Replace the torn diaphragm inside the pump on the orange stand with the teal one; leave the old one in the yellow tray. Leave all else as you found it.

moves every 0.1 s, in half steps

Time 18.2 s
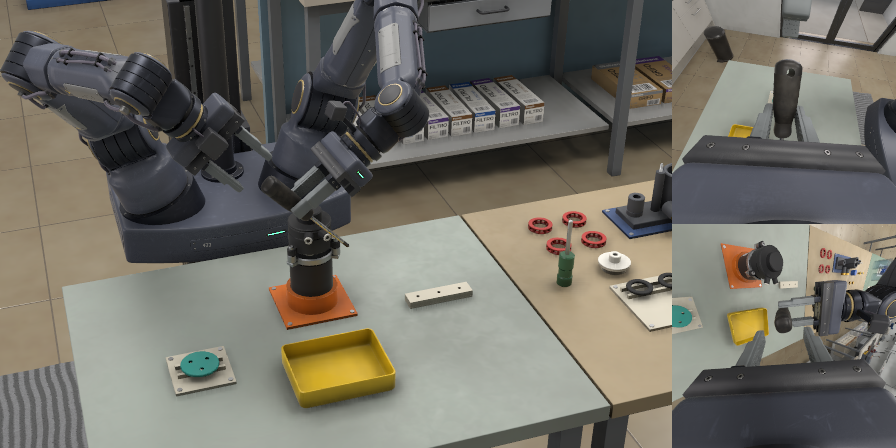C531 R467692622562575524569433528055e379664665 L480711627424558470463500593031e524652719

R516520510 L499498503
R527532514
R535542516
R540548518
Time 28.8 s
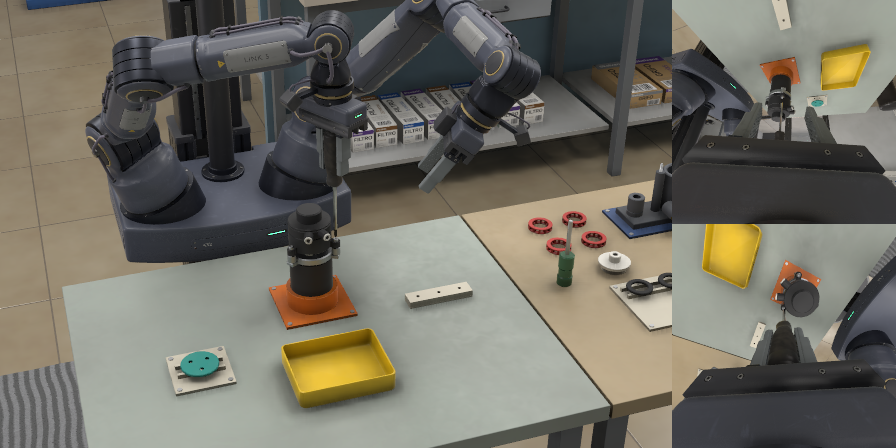C531 R497710655500600500436500577029e421666665 L534714653443582503494500400061e547662727

R496498502500610500500
R496498502500608500500
R498498501500606500500e502490513
R498498501500606500500
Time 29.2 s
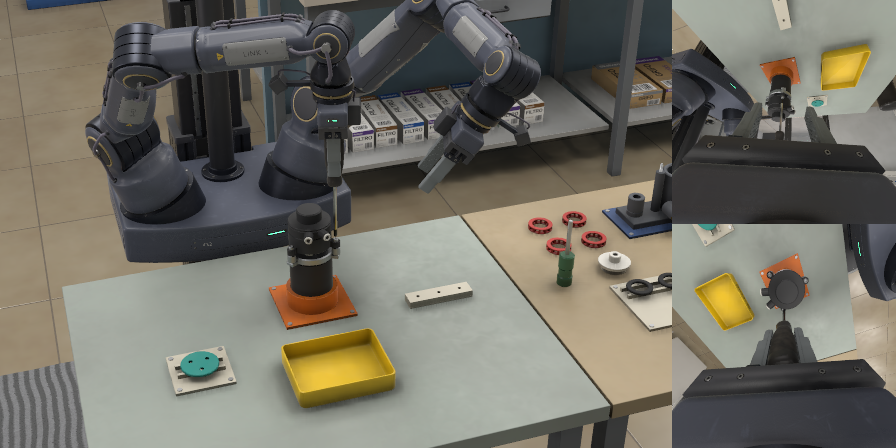C531 R497709655500600500501500600029e421662669 L534714653443582503494500400061e547662727

R496498502500610500500
R496498502499608498500
R496498502499608498500
R496498502500608500500e504492513
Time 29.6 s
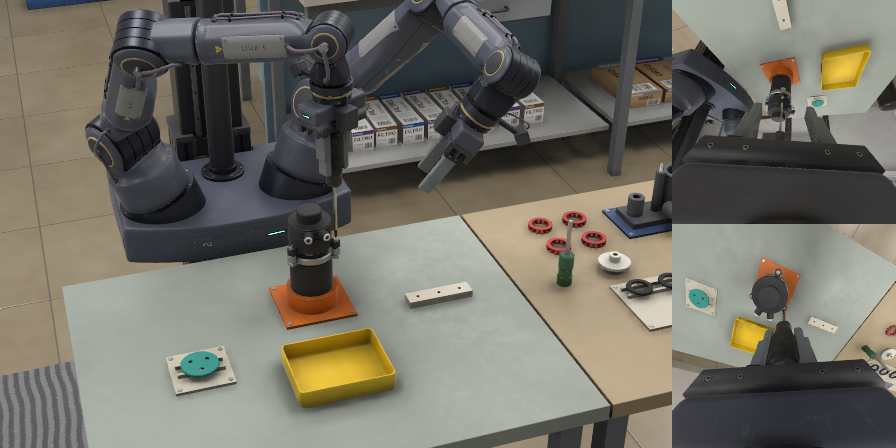C531 R497710655501600500580500560029e421659673 L534714653443582503494500400061e547662727

R498498501500610500500
R498498501500608500500
R496498502500600500500
R496506502500562500500
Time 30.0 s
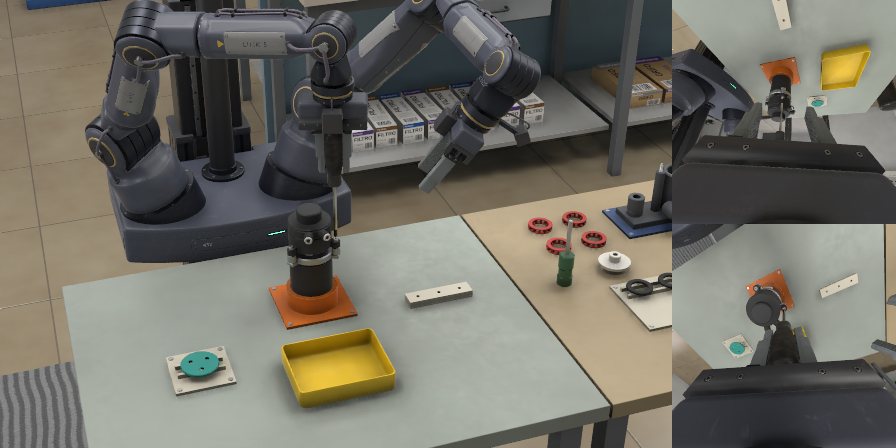C531 R497710655500600500599500490029e422656677 L534714653443582503494500400061e547662727

R496514502500514500500
R496510502500458500500
R496504502500416500500
R496504502500396500500e496518473
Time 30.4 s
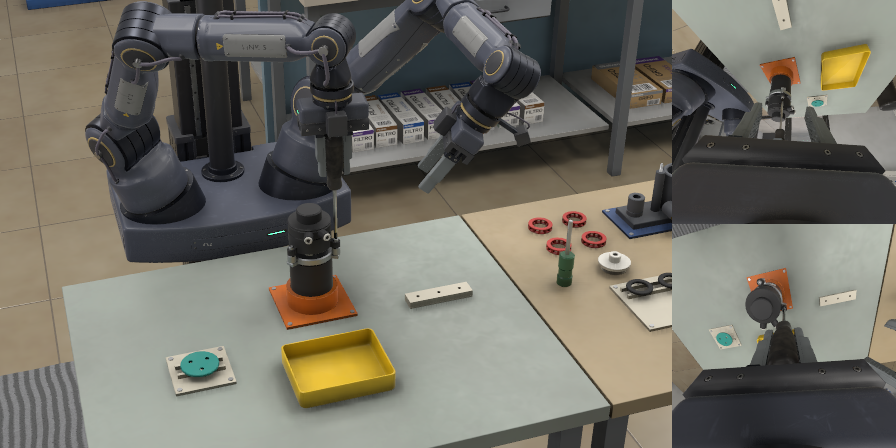C531 R497711655500600499599500517029e421657676 L534714653443582503494500400061e547662727

R498504501500390500500
R498506501501388502500
R498506501500390500500
R496506502502390499500
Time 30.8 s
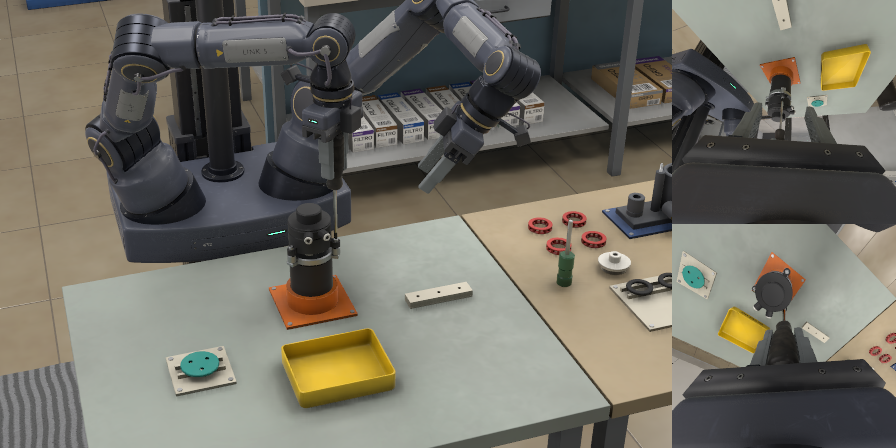C531 R497711655500600499547501588029e421660671 L534714653443582503494500400061e547663727

R496506502502388499500e498520474
R498506501500390500500
R498506501500390500500
R498506501500388500500e501524475
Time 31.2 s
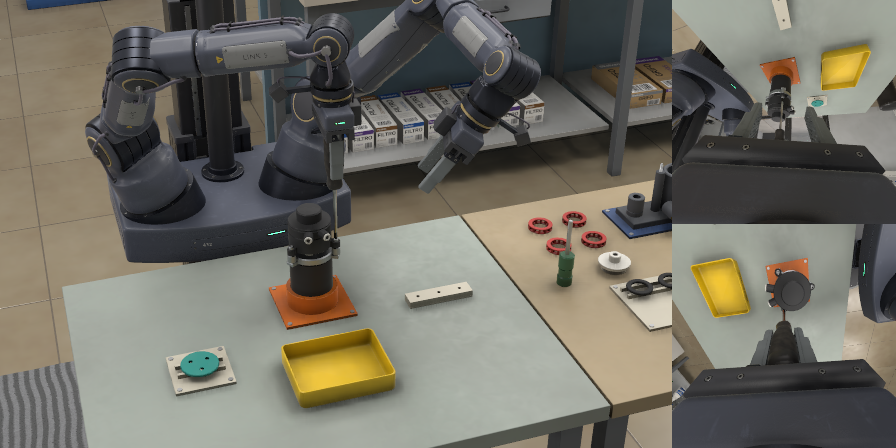C531 R497711655500600500479501598029e420663667 L534714653443582503494500400061e547663727

R496506502500388500500
R496506502502390499500
R498506501500390500500
R498506501500392500500
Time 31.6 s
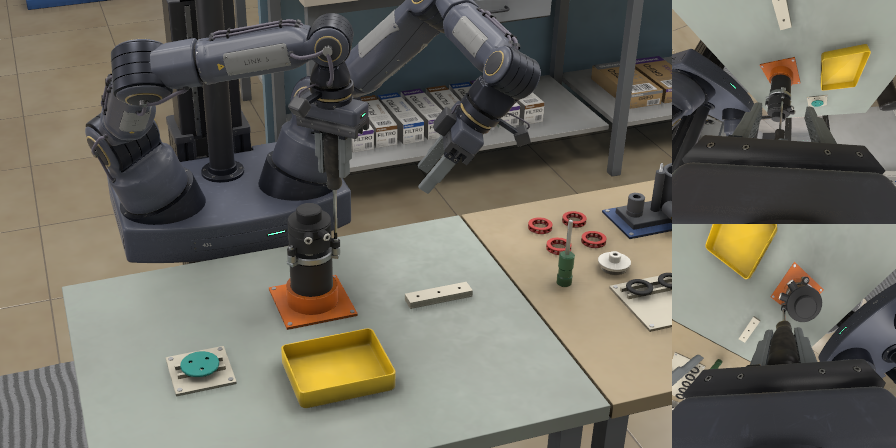C531 R497711655500600500414501551029e420667664 L534714653443582503494500400061e547663727

R498504501500396500500e505524478
R498496501502434499500
R496490502502482499500
R496488502500540500500
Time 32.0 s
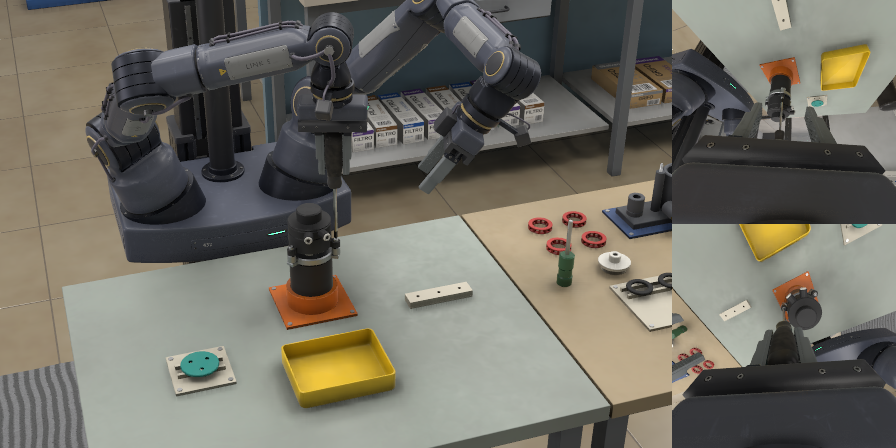C531 R497710655500600500401500511029e421670661 L534714653443582503494500400061e547662727

R496492502500584500500
R498498501500606500500
R496498502500606500500e500486513
R496498502500606500500
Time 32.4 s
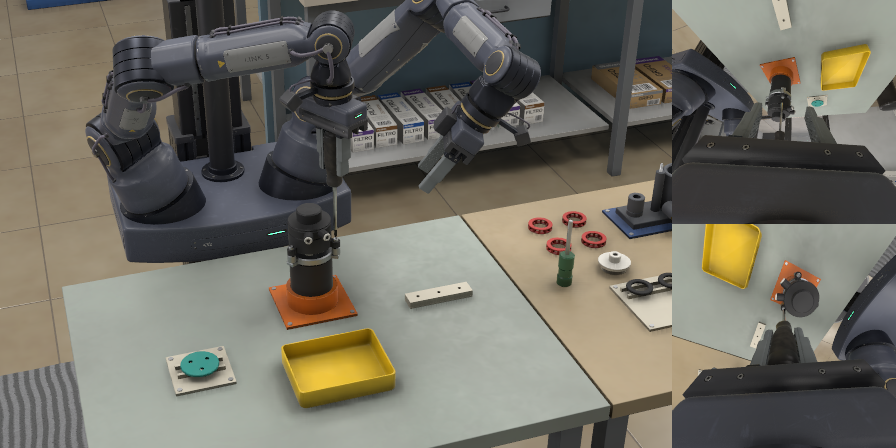C531 R497710655500600500435500576029e421666665 L534714653443582503494500400061e547662727

R496498502499608498500
R496496502500610500500
R498498501500608500500e504490513
R498498501500608500500
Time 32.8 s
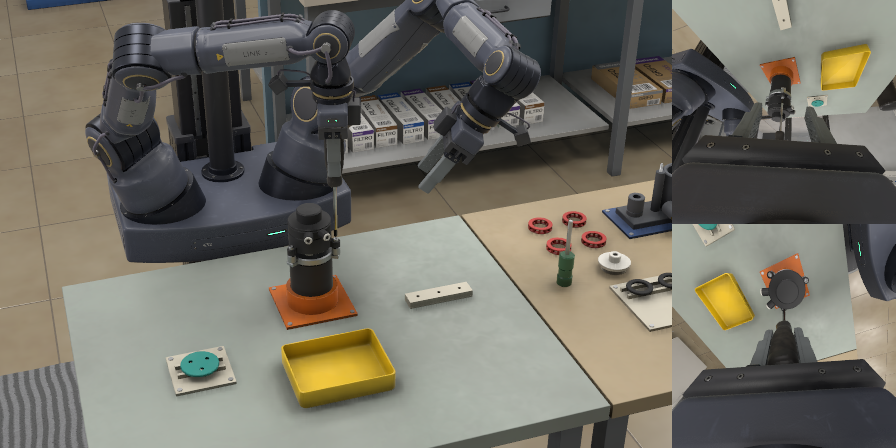C531 R497710655500600500511500599029e421662668 L534714653443582503494500400061e547662727

R496498502500610500500
R496498502500608500500
R496498502500610500500
R496498502500608500500e503490514
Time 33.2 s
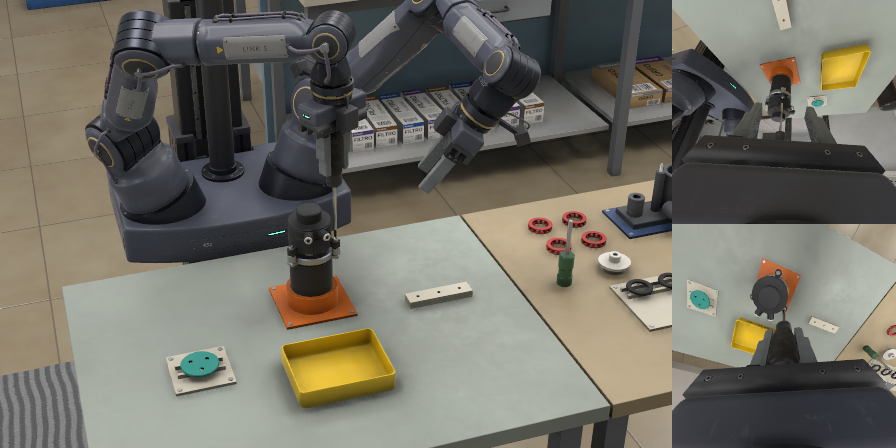C531 R497710655500600500580500560029e421659673 L534714653443582503494500400061e547662727

R498498501499608498500
R498498501499606498500
R497498504500600500500
R496508502500564500500
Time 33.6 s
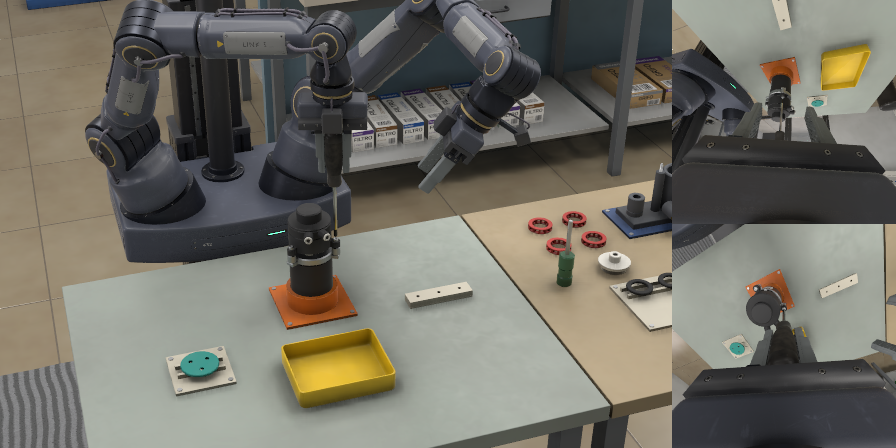C531 R497710655500600500599500490029e422656677 L534714653443582503494500400061e547662727

R496514502500514500500
R496510502500458500500e497510484
R496506502500414500500e497516475
R498506501500396500500
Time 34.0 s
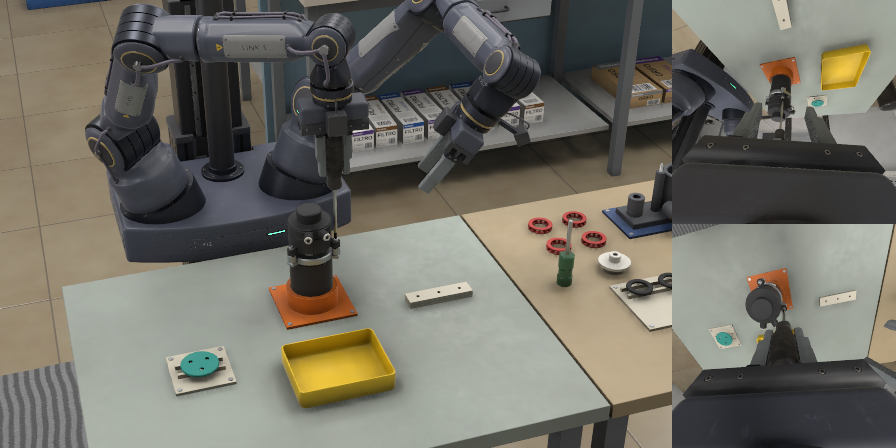C531 R497711655500600499596500527029e421657675 L534714653443582503494500400061e547662727

R498506501500390500500
R498506501500388500500
R498506501500390500500
R498506501500388500500e498522474
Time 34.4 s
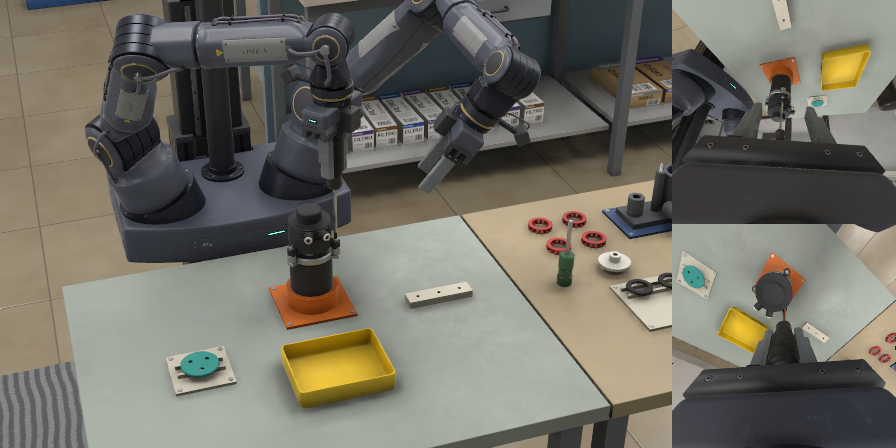C531 R497711655500600499546501589029e420660671 L534714653443582503494500400061e547662727

R498506501500388500500
R498506501502390499500
R496506502502388499500
R496506502500390500500
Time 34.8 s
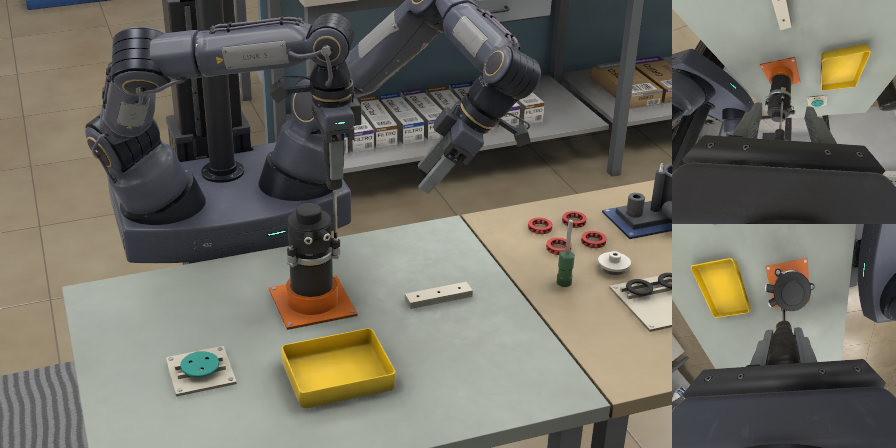C531 R497711655500600499468501595029e420664667 L534714653443582503494500400061e547663727

R498506501500388500500e501524475
R498506501501390502500
R498506501502390499500
R496506502502390499500
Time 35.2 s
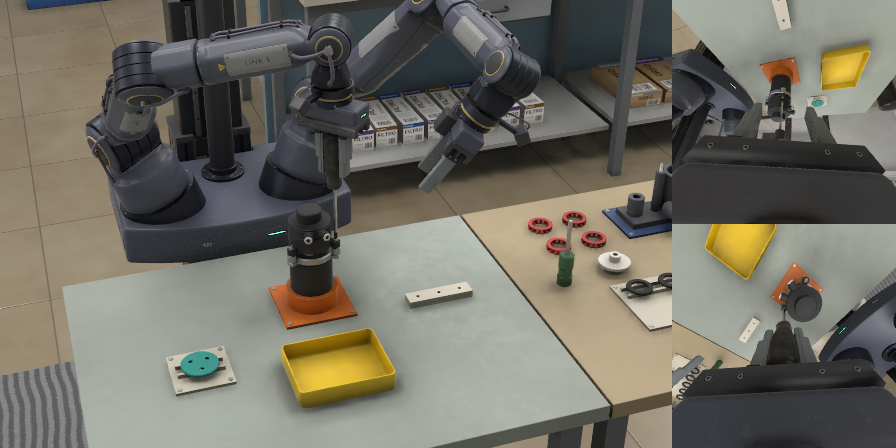C531 R497711655500600500414500552029e421667663 L534714653443582503494500400061e547663727

R496506502500396500500e503524479
R496506502500432500500
hold
hold
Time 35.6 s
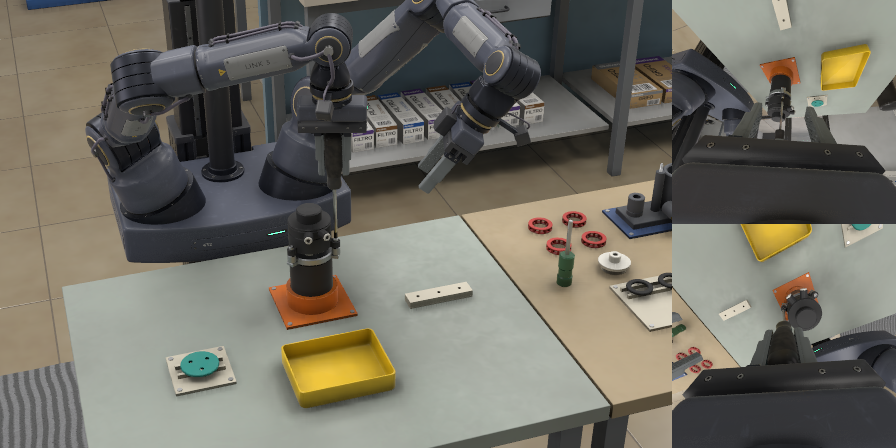C531 R497711655500600500400500505029e421670661 L534714653443582503494500400061e547662727

hold
R498496501
R498488501500506500500
R496488502500544500500
R496494502500584500500
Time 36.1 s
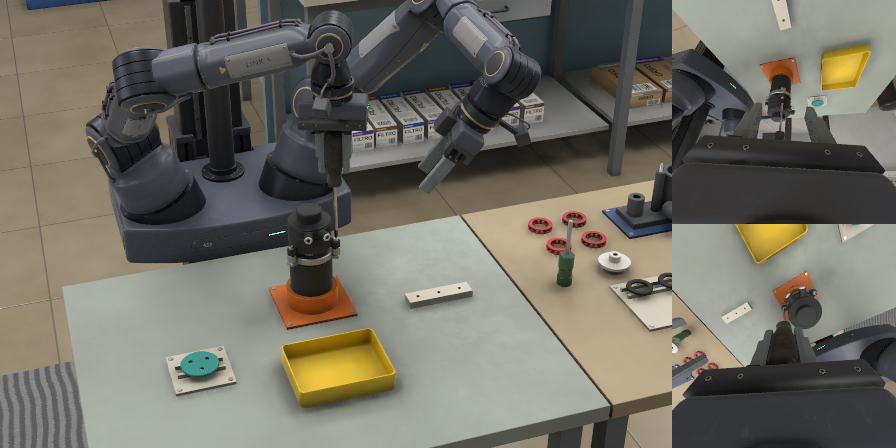C531 R497709655500600500402500519029e421669662 L534714653443582503494500400061e547663727

R496496502500602500500
R496496502500608500500e500486513
R496498502500608500500
R498500501500610500500
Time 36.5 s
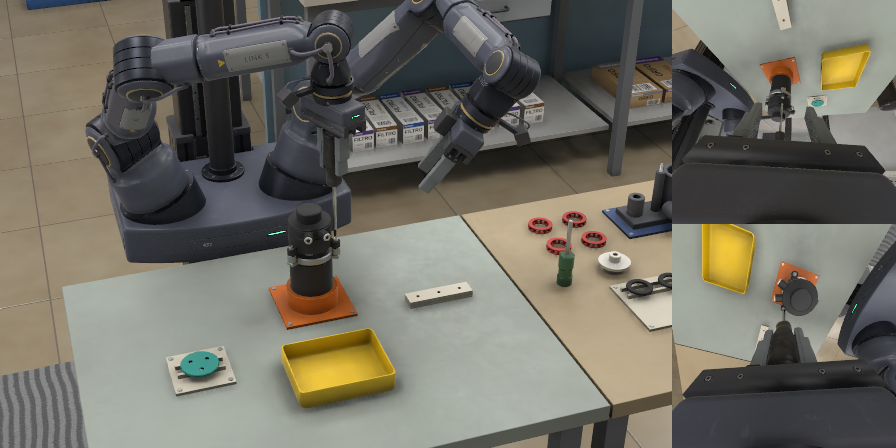C531 R497709655500600500444500583029e421665665 L534714653443582503494500400061e547662727

R499498503499608498500
R496498502499608498500e500488513
R496498502500606500500
R496498502500610500500
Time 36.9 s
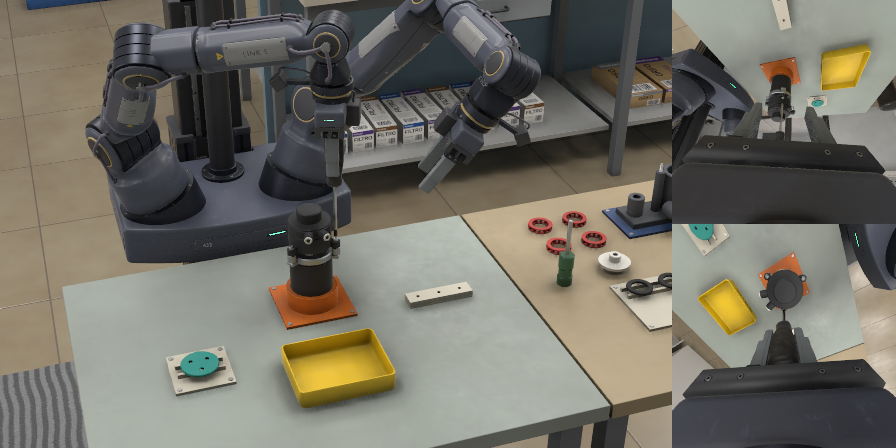C531 R497709655500600500521500598029e421662669 L534714653443582503494500400061e547663727

R496496502500610500500
R496498502500606500500
R498498501499606498500e502490513
R498498501499610498500
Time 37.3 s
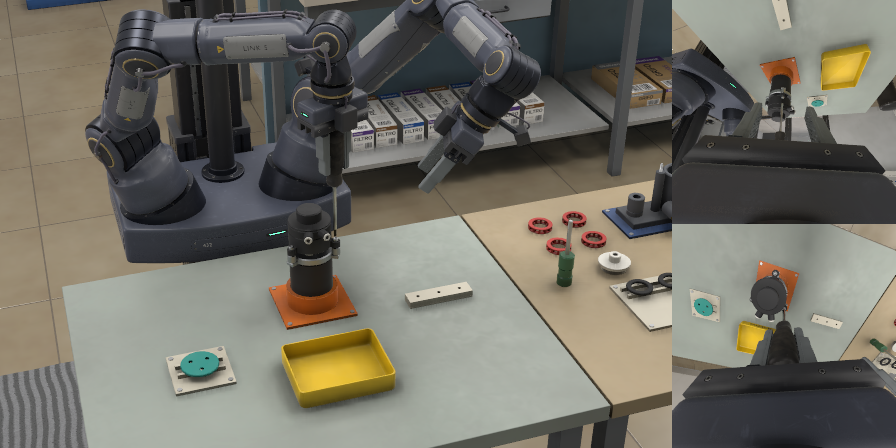C531 R497709655500600500579500561029e421659673 L534714653443582503494500400061e547663727

R496498502500610500500
R497500504502602499500
R496506502499564498500
R496514502499518498500
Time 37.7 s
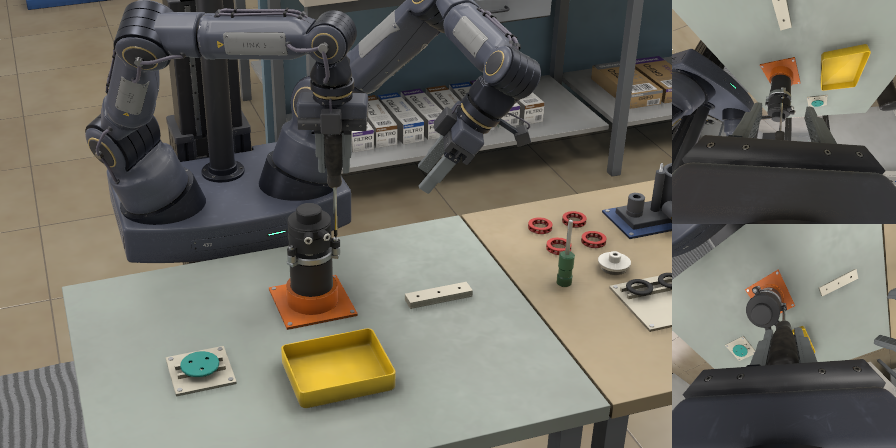C531 R497710655500600500599500488029e422656677 L534714653443582503494500400061e547663727

R496510502500460500500
R498504501500414500500
R498504501501392502500e498520472
R498504501500388500500
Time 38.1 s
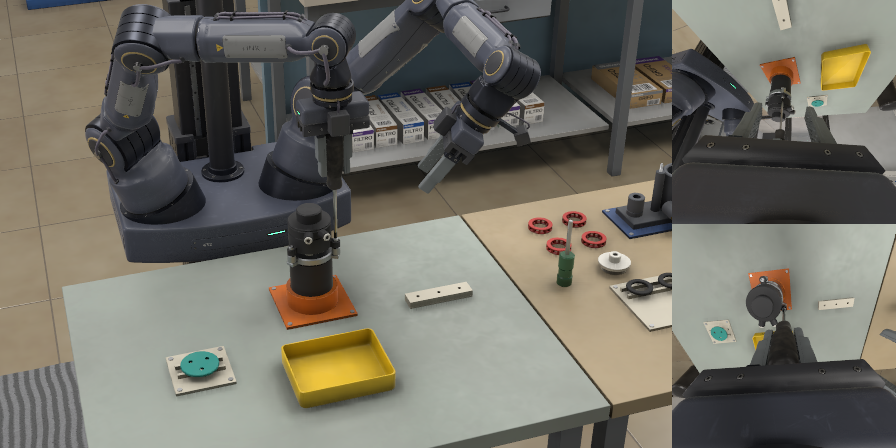C531 R497711655500600499593500537029e421658674 L534714653443582503494500400061e547662727

R496504502502390499500
R496504502500390500500
R496504502500390500500
R498506501500390500500e500522473
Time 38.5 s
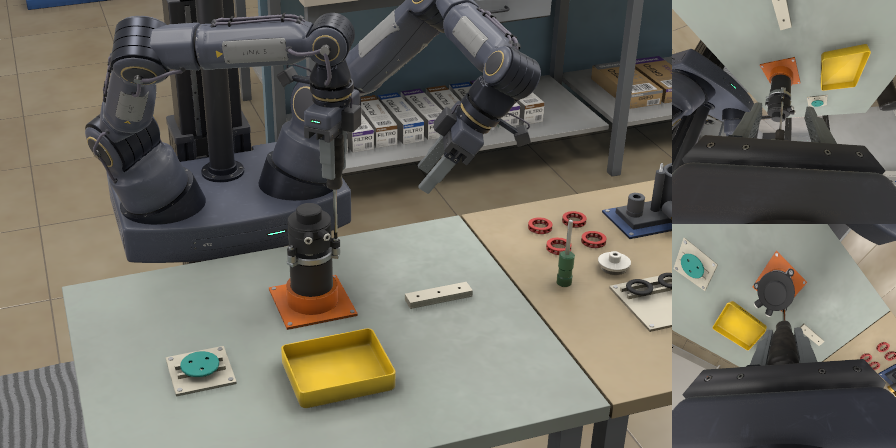C531 R497711655500600499538500593029e420661670 L534714653443582503494500400061e547662727

R498506501500388500500
R498506501500386500500
R498506501500392500500
R496506502500392500500
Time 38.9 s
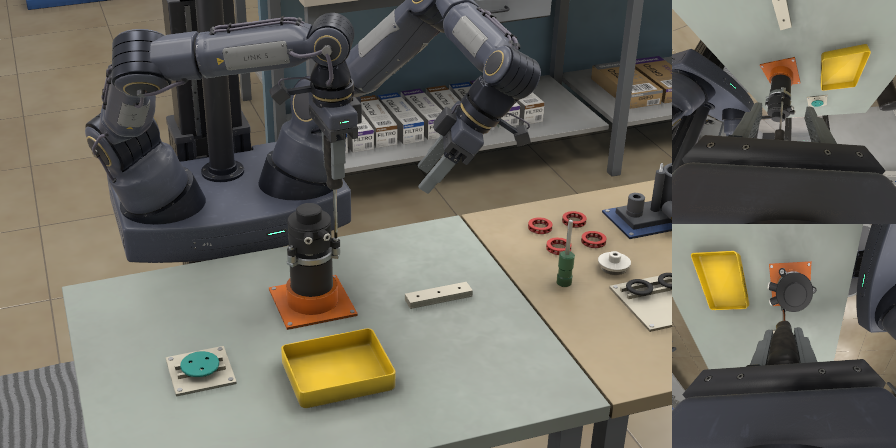C531 R497711655500600499459501591029e420664666 L534714653443582503494500400061e547662727

R496506502500390500500e501526475
R498506501500390500500
R497506499503388501500
R498504501502396499500
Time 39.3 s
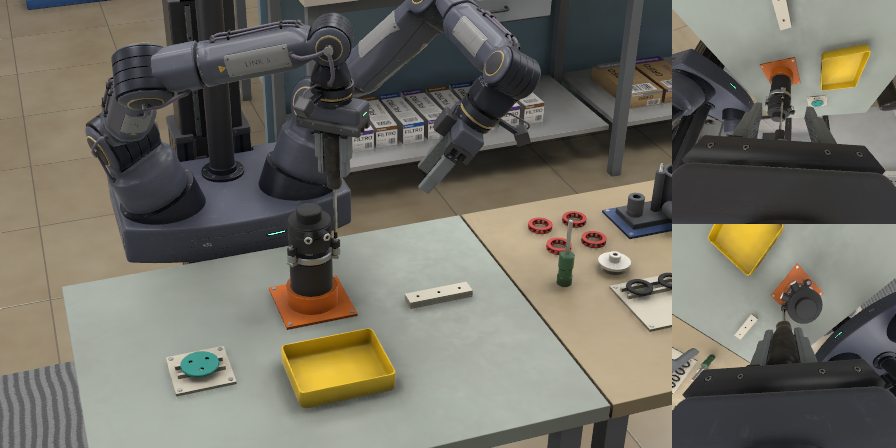C531 R497711655500600500410500543029e421669662 L534714653443582503494500400061e547663727

R496496502500432500500
R496490502500482500500
R496488502500538500500
R496494502500584500500e500490509
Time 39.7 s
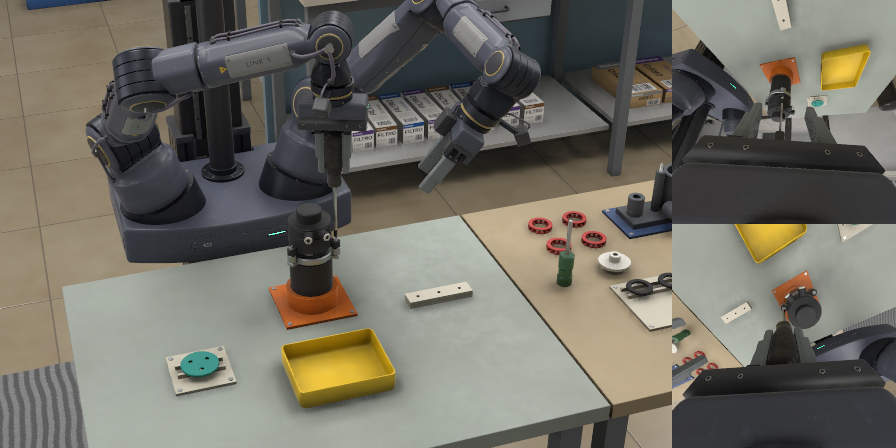C531 R497710655500600500401500511029e421669662 L534714653443582503494500400061e547662727

R498496501499604498500
R498498501499608498500
R496498502500608500500
R496498502500606500500e502488513
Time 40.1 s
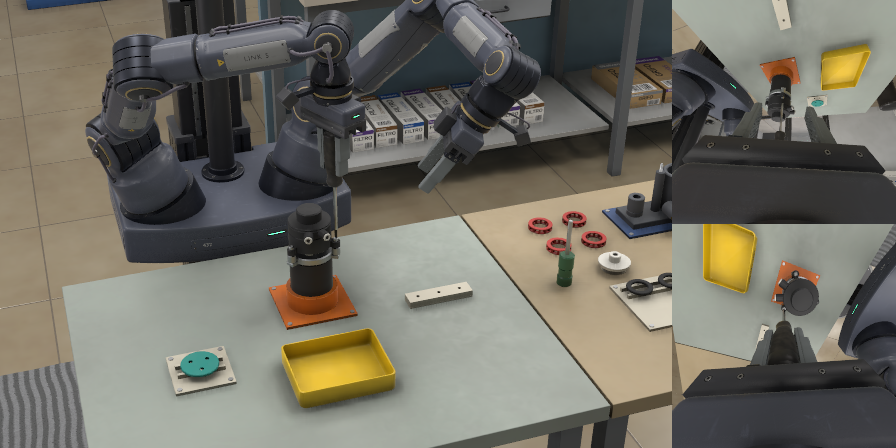C531 R497710655500600500444500583029e421665666 L534714653443582503494500400061e547662727

R496496502500610500500
R496498502500608500500
R498498501500610500500
R499498503499608498500e502488513
